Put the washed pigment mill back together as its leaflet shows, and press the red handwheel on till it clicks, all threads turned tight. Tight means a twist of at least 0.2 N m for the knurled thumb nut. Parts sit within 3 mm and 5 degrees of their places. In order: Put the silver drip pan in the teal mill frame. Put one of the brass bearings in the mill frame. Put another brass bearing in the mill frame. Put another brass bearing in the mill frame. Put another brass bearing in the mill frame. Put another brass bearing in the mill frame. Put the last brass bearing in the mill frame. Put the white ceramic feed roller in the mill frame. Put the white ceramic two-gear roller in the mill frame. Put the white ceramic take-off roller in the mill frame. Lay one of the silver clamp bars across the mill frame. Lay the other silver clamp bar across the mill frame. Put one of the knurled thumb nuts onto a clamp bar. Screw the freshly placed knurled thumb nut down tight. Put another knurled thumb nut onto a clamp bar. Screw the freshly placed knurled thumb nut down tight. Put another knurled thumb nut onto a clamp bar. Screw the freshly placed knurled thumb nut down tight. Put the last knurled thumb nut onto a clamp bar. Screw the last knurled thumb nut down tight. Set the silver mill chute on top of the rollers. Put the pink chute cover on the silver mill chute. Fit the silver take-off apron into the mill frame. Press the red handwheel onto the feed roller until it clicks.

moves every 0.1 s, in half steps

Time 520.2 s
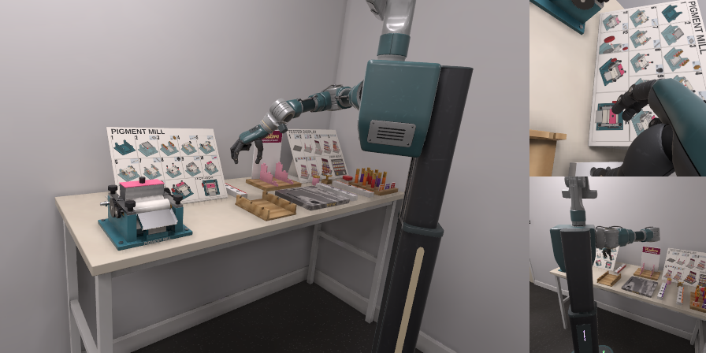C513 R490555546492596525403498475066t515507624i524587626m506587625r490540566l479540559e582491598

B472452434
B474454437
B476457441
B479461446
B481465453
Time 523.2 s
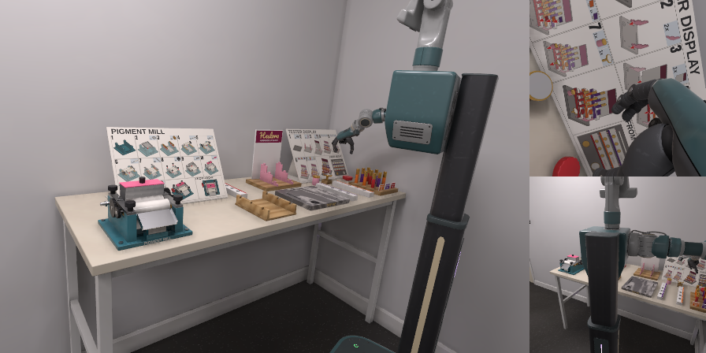C513 R613555678522589539412500548066t515506624i524587626m506587625r490540566l479540559e691489606

R562504581507514495500
R557514571508512497500
R543534555506510497500
R531554536504506498500
R514574518
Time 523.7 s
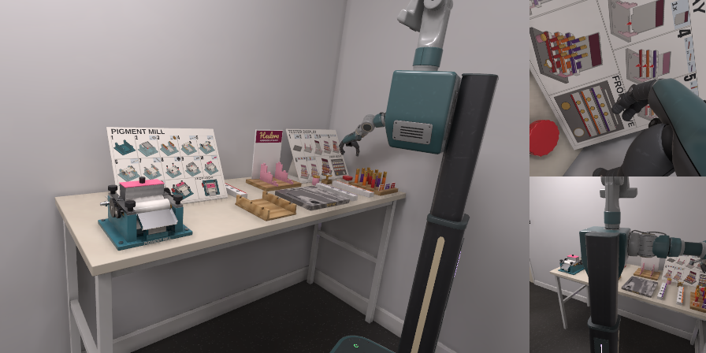C513 R626562696528587541418500557066t515506624i524587626m506587625r490540566l479540559e687490609

R507588505
R502592498502500500500e461516523
R501586494e460516521
R499566494e462516519
R499548494
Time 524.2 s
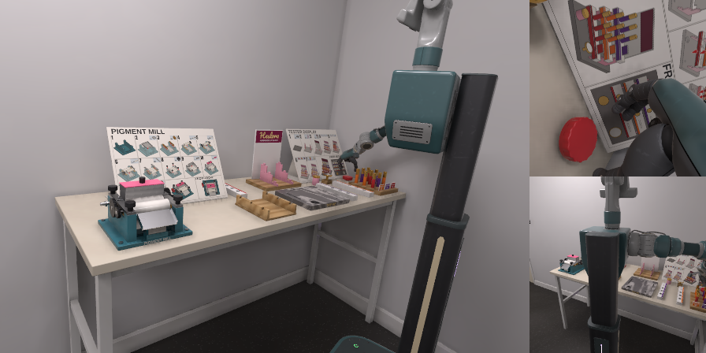C513 R627583697528587541418500557066t515506624i524587626m506587625r490540566l479540559e679494614

R501524496
hold
hold
hold
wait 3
R501496496
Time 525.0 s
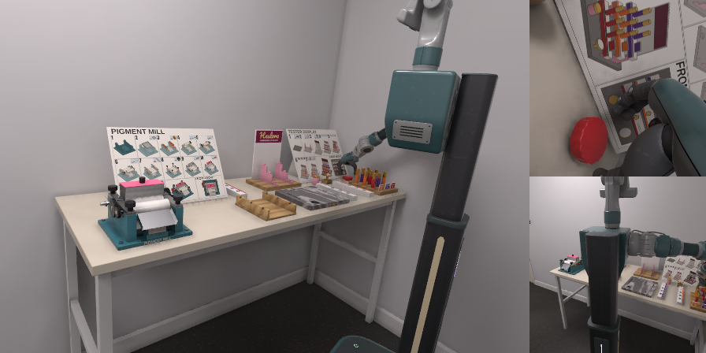C513 R627587697529587541418500557066t515506624i524587626m506587625r490540566l479540559e677495614

hold
hold
hold
R502506498
R502514498
R501520496
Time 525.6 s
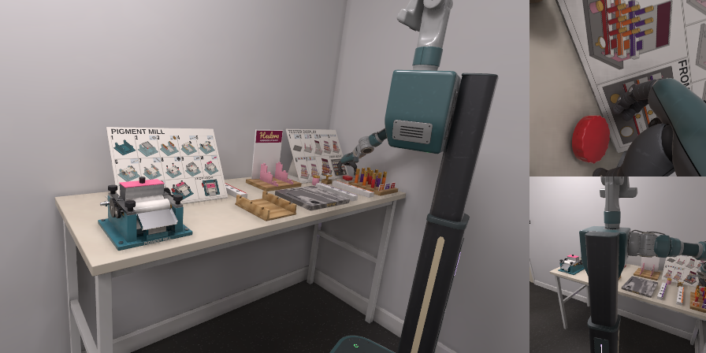C513 R627588697529587541418500557066t515506624i524587626m506587625r490540566l479540559e677496614

R500522496
R501524496
R501524496
R500518496
R501510496
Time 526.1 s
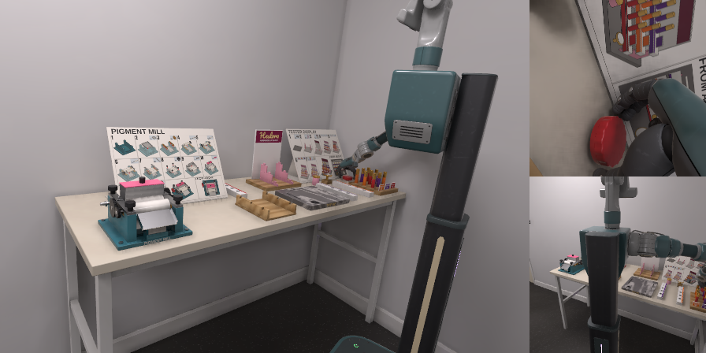C513 R627595697529587541418500557066t515506624i524587626m506587625r490540566l479540559e674499615

hold
R500500498
R500498498
Rt500505500i500496500m500495500
hold
Rt500505500i500496500m500495500
